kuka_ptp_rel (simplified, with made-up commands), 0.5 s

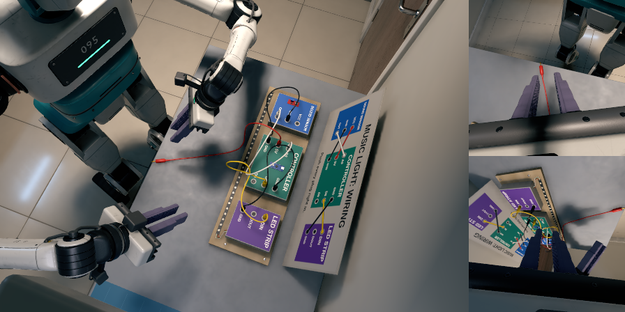R joints 82 56 -70 93 -65 69 126, 529 -151 217, 17 69 -70, -98 8 -16, 20. L joints 61 30 -55 106 -81 95 -67, 351 23 126, -32 -46 -83, -68 72 -14, 30. Torso joints 343. Camera 732 -214 1071, -21 28 -94, 78 63 2

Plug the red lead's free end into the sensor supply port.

R: PTP_REL {A1 -0.95, A2 14.55, A3 3.65, A4 -0.03, A5 2.80, A6 7.38, A7 -11.51}
L: PTP_REL {A1 -3.31, A2 -9.67, A3 -7.68, A4 -11.09, A5 -4.35, A6 -2.95, A7 0.49}
